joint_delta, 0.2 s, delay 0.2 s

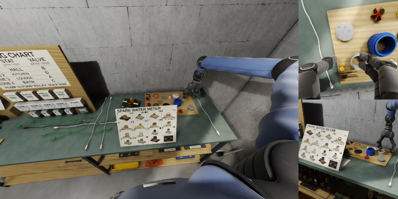R joints 85 64 -104 85 -71 -1 44, 743 -618 81, 0 0 -100, 39 92 0, 64, tips 0 -44 177, 15 42 178, -15 42 178. Torso joints 828. Base. Head -16 46. Camera 134 -32 824, 67 -19 -72, -28 -96 0

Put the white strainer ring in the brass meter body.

R499479508481492504528501t500500500i500500500m500500500 B500500500 E501500
